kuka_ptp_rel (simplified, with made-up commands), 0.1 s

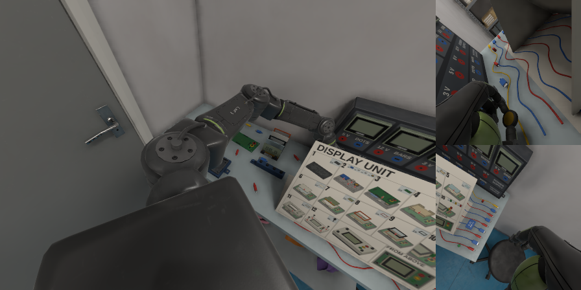R joints 106 34 -76 42 87 -98 -15, 597 -335 369, -30 -14 -94, 86 39 -33, 96, tips 15 -12 123, 21 106 124, 4 106 125, -13 107 122, -28 104 102. L joints 80 38 -103 62 124 -39 -56, 612 207 45, 8 0 -100, -50 87 -4, 12, tips 17 -28 107, 18 -65 108, 6 -45 64, -10 -42 58, -22 -41 53. Torso joints 431. Base. Head 67 49. Camera 55 72 597, 25 61 -75, 92 -39 0

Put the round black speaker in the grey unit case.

R: PTP_REL {A1 0.00, A2 -0.04, A3 -0.01, A4 -0.07, A5 0.00, A6 0.01, A7 -0.03}
L: PTP_REL {A1 0.23, A2 2.39, A3 0.43, A4 1.89, A5 -0.35, A6 -0.59, A7 -0.29}
L: GRIP(0.0)
